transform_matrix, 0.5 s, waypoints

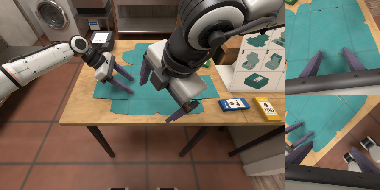R 375 -41 150, 23 14 -96, -79 -55 -27, 128. L 556 56 19, 1 -65 -76, -100 -1 -1, 70. Base. Head 0 52. Camera 145 0 461, 62 0 -78, 0 -100 0
right matrix: 0.566 -0.791 0.230 0.375 -0.824 -0.548 0.143 -0.041 0.013 -0.271 -0.963 0.150; gripper: 0.128
left matrix: 0.002 -1.000 0.009 0.556 -0.758 -0.007 -0.652 0.056 0.652 -0.006 -0.758 0.019; gripper: 0.070
base: 0.000 0.000 0.000
head: 0.001 0.902

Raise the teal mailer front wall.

right matrix: 0.029 -0.903 0.428 0.368 -1.000 -0.029 0.008 0.071 0.005 -0.428 -0.904 0.103
left matrix: 0.002 -1.000 0.002 0.517 -0.765 -0.003 -0.644 0.115 0.644 0.000 -0.765 0.018
head: 0.000 0.901
